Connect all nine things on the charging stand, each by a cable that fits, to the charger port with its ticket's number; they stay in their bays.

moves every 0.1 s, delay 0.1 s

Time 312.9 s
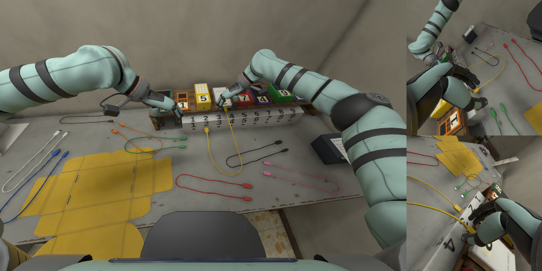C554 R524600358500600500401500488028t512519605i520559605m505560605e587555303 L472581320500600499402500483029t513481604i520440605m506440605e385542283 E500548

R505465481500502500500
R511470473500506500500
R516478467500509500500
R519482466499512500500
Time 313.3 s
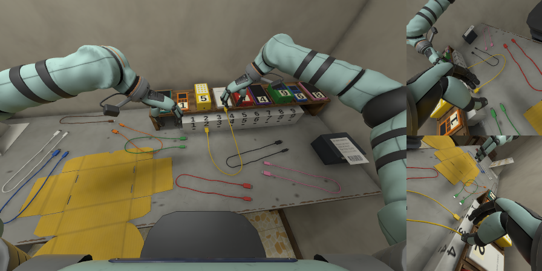C554 R528588349500600501400500494028t512519605i520559605m505560605e597547299 L472581320500600499402500483029t513481604i520440605m506440605e385542283 E500548

R519483467499514501500
R516486472499512501500
R512490479499509500500
R506494489499505500500
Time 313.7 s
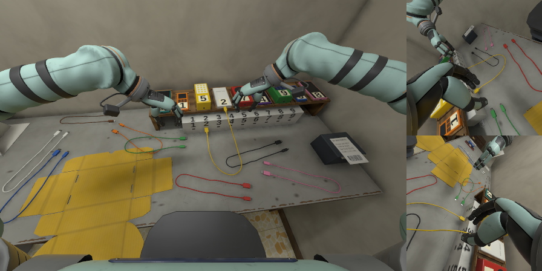C554 R535581336500600501401500513028t512519605i520559605m505560605e611541288 L472581320500600499402500483029t513481604i520440605m506440605e385542284 E500548

hold
R500499499
hold
hold
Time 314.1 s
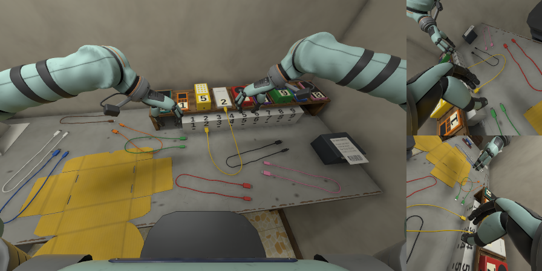C554 R536581334500600500401500516028t512519605i520559605m505560605e614540285 L472581320500600499402500483029t513481604i520440605m506440605e385542284 E500548

B492503499
B479509498
B467514496
B457518495
